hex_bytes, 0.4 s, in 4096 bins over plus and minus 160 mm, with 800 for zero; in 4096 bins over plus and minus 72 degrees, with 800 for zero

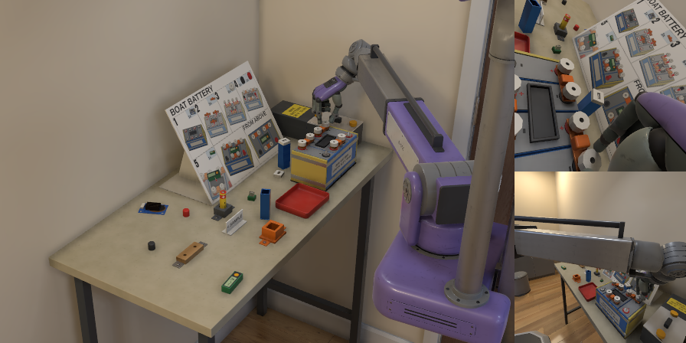R 213 1108 2214, 0 100 1, -97 0 -24, 7, tips 16 28 122, 15 65 122, 6 36 87, -8 32 78, -18 32 70. Base. Camera 1245, 0 50 86, 100 0 0

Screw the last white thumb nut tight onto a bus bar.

8047FE80B8007FE7A4FFF80585D7DD80B7BB7F28007ED7D38017F87E180F7F87D5800800800
